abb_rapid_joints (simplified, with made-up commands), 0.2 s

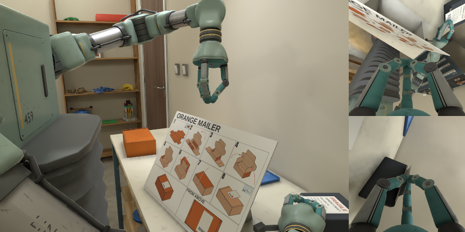R joints 39 10 -46 53 -48 25 74, 686 34 81, 65 76 -9, 17 -3 99, 0, tips 0 -7 147, 5 4 147, -6 5 146. L joints 112 42 -100 99 -92 101 15, 480 172 346, -8 -24 -97, 99 -16 -4, 0, tips 0 7 146, 6 -4 147, -7 -4 147. Torso joints 445. Base. Camera 270 -461 451, 17 96 -23, 98 -18 -2
T_ROB_R: MoveAbsJ [39.0,9.9,-46.2,53.3,-47.9,25.1,74.5], v10, fine, tool0;
T_ROB_R: g_MoveTo 0.0;
T_ROB_R: Set_thumb [0.0,-7.3,146.7];
T_ROB_R: Set_index [4.7,4.1,146.5];
T_ROB_R: Set_middle [-6.5,4.6,146.3];
T_ROB_L: MoveAbsJ [112.2,42.1,-100.1,98.6,-92.4,100.6,15.2], v10, fine, tool0;
T_ROB_L: g_MoveTo 0.0;
T_ROB_L: Set_thumb [0.0,7.2,146.1];
T_ROB_L: Set_index [6.1,-4.3,147.0];
T_ROB_L: Set_middle [-7.0,-3.9,146.7];
Set_torso [445.4];
Set_base [0.0,0.0,0.0];

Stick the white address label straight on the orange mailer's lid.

T_ROB_R: MoveAbsJ [37.9,11.8,-48.4,58.1,-47.7,21.5,78.3], v100, fine, tool0;
T_ROB_R: g_MoveTo 3.9;
T_ROB_R: Set_thumb [0.0,7.1,138.4];
T_ROB_R: Set_index [-11.3,-6.9,134.5];
T_ROB_R: Set_middle [9.2,-4.9,135.7];
T_ROB_L: MoveAbsJ [112.3,42.2,-100.0,98.8,-92.4,100.6,15.3], v10, fine, tool0;
T_ROB_L: Set_thumb [0.0,3.7,144.7];
T_ROB_L: Set_index [1.0,-1.4,144.5];
T_ROB_L: Set_middle [-1.9,-1.5,144.2];
